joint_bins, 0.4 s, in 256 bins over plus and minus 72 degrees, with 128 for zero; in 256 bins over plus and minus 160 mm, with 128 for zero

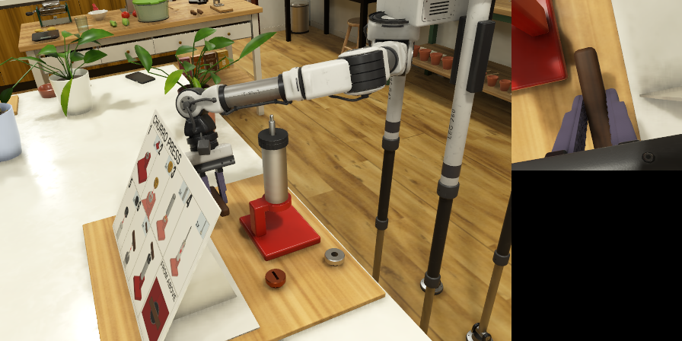R joints -55 103 102 84 94 92 55, 797 223 67, -4 37 -93, 99 12 0, 21. Torso joints 676. Base. Camera 912 1082 648, -21 -83 -51, -96 28 -7

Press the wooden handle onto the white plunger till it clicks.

128 140 119 123 118 138 136 0 128 128 128 128
